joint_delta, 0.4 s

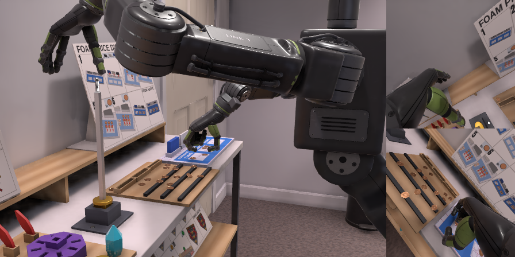R joints 45 64 -62 135 39 -69 51, 391 -190 44, 0 0 -100, 95 32 0, 17, tips 17 24 106, 17 69 108, 7 44 74, -10 40 66, -22 40 59. L joints 101 40 -71 91 71 -92 47, 563 190 324, 0 0 -100, -100 0 0, 96, tips 15 12 123, 21 -106 124, 4 -106 125, -13 -107 122, -28 -104 102. Torso joints 355. Base. Camera 45 958 395, 30 -93 -22, -95 -31 1

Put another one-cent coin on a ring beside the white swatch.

R505221425518313166724501t500500500i500501500m500500500r500500500l500500500 L500501500501500500501500 B500500500
